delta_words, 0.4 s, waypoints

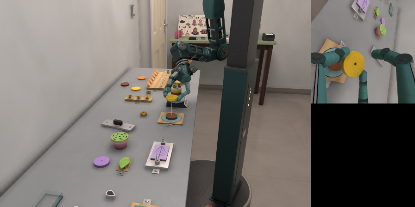R 65 428 1085, -46 59 -66, -88 -40 24, 54, tips 0 -39 152, 24 14 150, -34 20 152. Base. Camera 560, -1 40 92, 100 1 0

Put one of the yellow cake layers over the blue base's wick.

R left 2 down 30 close 15t500507498i500500500m510494497 B500500500
